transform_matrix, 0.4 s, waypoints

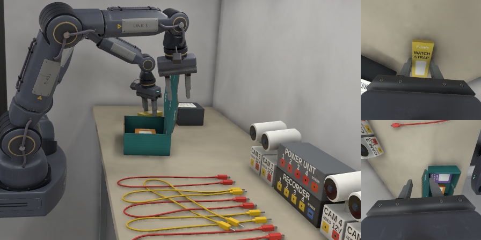R 517 -166 216, 17 18 -97, -98 8 -15, 45. L 522 397 22, 14 10 -99, -58 82 0, 44. Base. Camera 234 -1405 466, 22 94 -25, 97 -21 7
right matrix: -0.052 -0.984 0.168 0.517 -0.980 0.082 0.179 -0.166 -0.190 -0.155 -0.969 0.216; gripper: 0.045
left matrix: -0.803 -0.579 0.142 0.522 -0.571 0.815 0.097 0.397 -0.172 -0.003 -0.985 0.022; gripper: 0.044
base: 0.000 0.000 0.000

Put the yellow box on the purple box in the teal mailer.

right matrix: -0.052 -0.984 0.167 0.516 -0.980 0.083 0.179 -0.166 -0.190 -0.155 -0.969 0.216
left matrix: -0.871 -0.466 0.156 0.509 -0.459 0.885 0.077 0.365 -0.174 -0.004 -0.985 0.097; gripper: 0.042
